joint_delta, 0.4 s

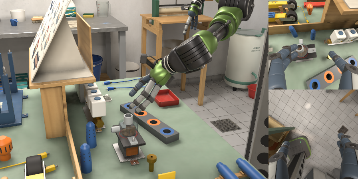R joints 55 -7 100 37 -111 53, 327 -442 172, 16 -6 -99, -24 -97 2, 126, tips 0 -75 146, 12 74 147, -12 74 147. L joints 73 1 80 54 -94 21, 361 574 158, 63 26 -73, 38 -93 -1, 85, tips 0 52 145, 12 -50 147, -12 -50 147. Torso joints 845. Base. Camera 121 1376 548, 27 -88 -39, -96 -29 1

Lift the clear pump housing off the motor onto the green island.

R500501499500500500500 L591610299521414261501t500500500i500500500m500499500 B500500500
